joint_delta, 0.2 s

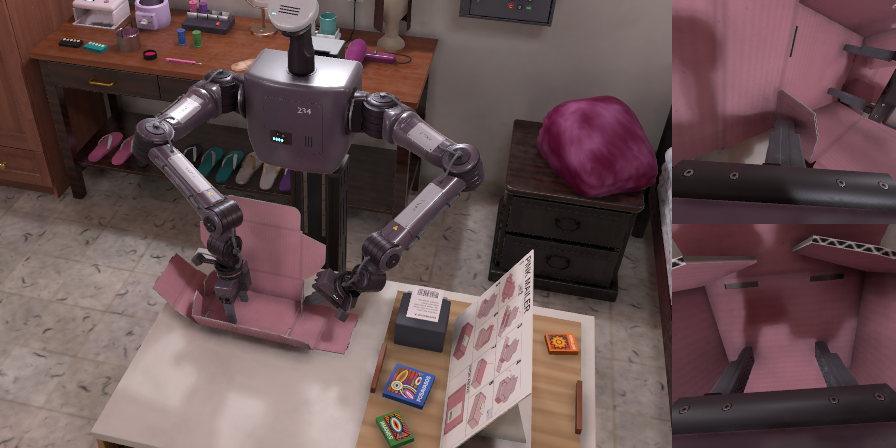R joints 93 15 -109 79 -68 9 66, 518 -29 15, 0 9 -100, -100 0 0, 70. L joints 93 57 -118 96 -37 40 -38, 467 146 41, -12 -74 -66, 11 -67 73, 0. Torso joints 726. Base. Camera 1827 581 1450, -75 -20 -63, -27 96 1

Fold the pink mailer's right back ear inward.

R488500494493516494493499 L466471531503536476537501 T499 B500500500
